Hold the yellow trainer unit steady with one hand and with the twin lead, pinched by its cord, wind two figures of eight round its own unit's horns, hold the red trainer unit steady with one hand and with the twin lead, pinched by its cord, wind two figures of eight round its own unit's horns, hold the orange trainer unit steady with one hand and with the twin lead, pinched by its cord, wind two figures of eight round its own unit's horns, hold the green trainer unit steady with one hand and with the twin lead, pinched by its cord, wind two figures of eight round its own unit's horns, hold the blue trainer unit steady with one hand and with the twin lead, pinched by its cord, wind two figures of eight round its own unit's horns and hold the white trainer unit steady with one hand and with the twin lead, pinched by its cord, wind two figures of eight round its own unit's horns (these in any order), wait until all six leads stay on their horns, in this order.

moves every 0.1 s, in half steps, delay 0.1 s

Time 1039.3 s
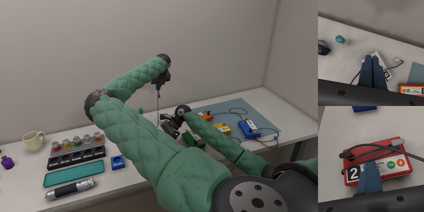C533 R480705467435569470458499591000e605698399 L483661537481590539594504535001e446596398

L502586502e523556512
L502564500e521544510
L502534500502500498500e517528510
hold
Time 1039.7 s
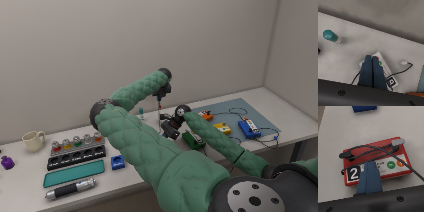C533 R480705467435569470458499591000e605698399 L483678538481590540594504535001e448605399

L502496498
hold
hold
hold
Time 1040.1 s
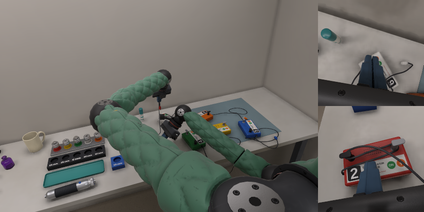C533 R480705467435570470458499591000e605698399 L483679538482589541594503535001e448606399

hold
L473492487
L442488476
L415486467
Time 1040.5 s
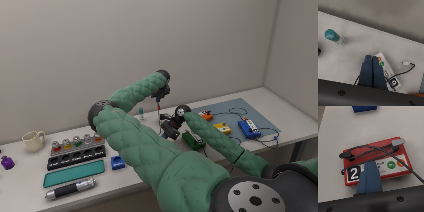C533 R480705467435569470458499591000e605698399 L481678537482589541594503535001e446606398

L405484462
L402482460e459496464
L402482460498498502500
L405482462
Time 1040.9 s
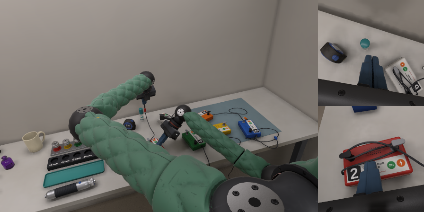C533 R480705467435570470458499591000e605698399 L459675529482589541594503535001e435605388

L402484460
L405488450
L410490440500498500500e459498446
L423494430
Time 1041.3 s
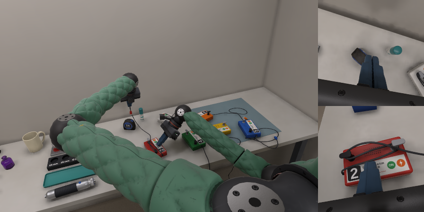C533 R480705467435570470458499591000e605698399 L438673520481590540593504536001e425603377

L428494418
L433500413
L433498413500498500500
L438496415e465496432
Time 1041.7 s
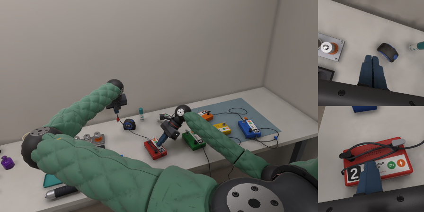C533 R480705467435570470458499591000e605698399 L422673504480590540593504537001e413602360

L444488414498498502500
L469462414
L498440417
L512424419
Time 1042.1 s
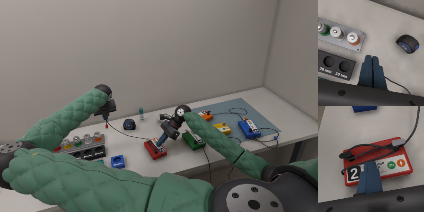C533 R480705467435570470458499591000e605698399 L413670488479590539592505538001e405599343

L518424423500498500500
L516438437
L513452451498498500500
L509472475
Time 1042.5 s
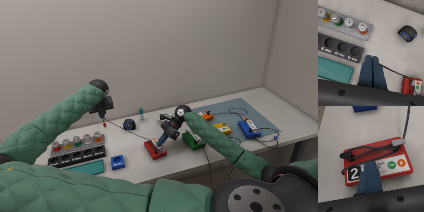C533 R480705467435570470458499591000e605698399 L415655471479589539592505539001e399595327

L505488492
hold
hold
hold
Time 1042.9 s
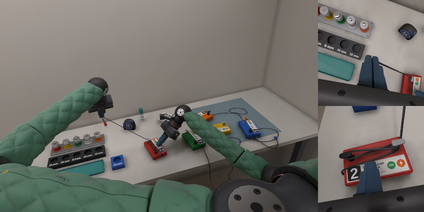C533 R480705467435569470458500591000e605698399 L415653469479590539592505539001e399594325

hold
L502494496
hold
L502494498
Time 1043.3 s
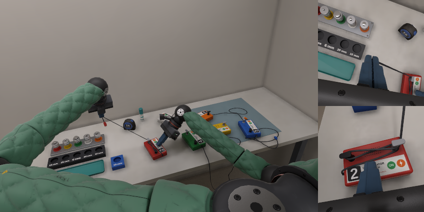C533 R480705467435570470458499591000e605698399 L415653469479590538592505539001e399594325

hold
hold
hold
L529480495e503490514
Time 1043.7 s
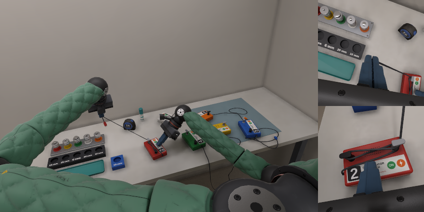C533 R480705467435569470458499591000e605698399 L415653469479590538592505539001e399594325

L557464492
L581448490502500498500
L592446487
L596442486500500498500
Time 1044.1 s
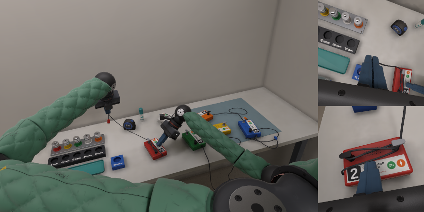C533 R480705467435569470458499591000e605698399 L427645467479590539592504539001e399591325

L598446484
L601464476500500498500
L602480468e506490521
L600492462500500496500
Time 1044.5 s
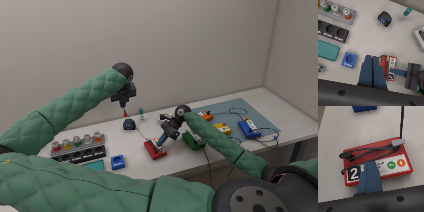C533 R480705467435569470458499591000e605698399 L448636463480590540592503539001e400589329

L603494458
L603504460
L606512465498500498500
L602526470
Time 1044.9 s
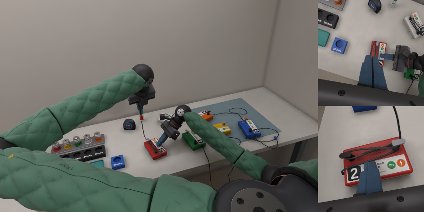C533 R480705467435570470458499591000e605699399 L466636455482590540592501539001e401588333

L601536474500498498500e513516548
Re494490503 L599542476e519516552
L595544476500500496500e521520554
L588556469e519530546
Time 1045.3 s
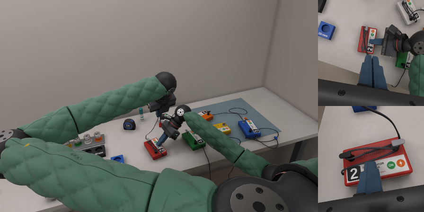C533 R480705467435570470458499591000e605697399 L487643449482590540591500540001e404590343

L578562466500498498500
L568578463498496498500
L558586464
L549590471498498498500
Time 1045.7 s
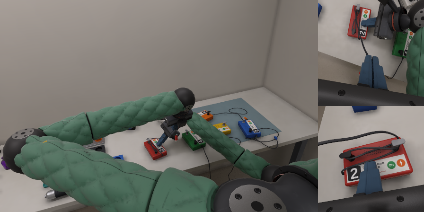C533 R480705467435569470458499591000e605698399 L504660441484591539591499542001e408596352

L543594474498496498500
L534596479e518554522
L528600483500498498500e516554516
L522600486e513554509
